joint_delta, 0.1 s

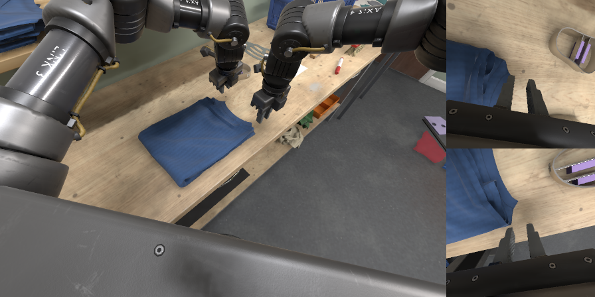R joints 107 3 -115 85 -64 16 -57, 557 -34 225, 4 6 -100, 77 -64 0, 22. L joints 105 4 -121 72 -64 1 32, 681 123 224, 35 12 -93, 76 -62 21, 22. Torso joints 748. Base. Head 12 57. Camera 119 13 683, 53 11 -84, 20 -98 0

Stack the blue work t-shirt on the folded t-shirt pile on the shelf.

R504470489477515513490500 L504530500526495494512500 B500500484 E499500
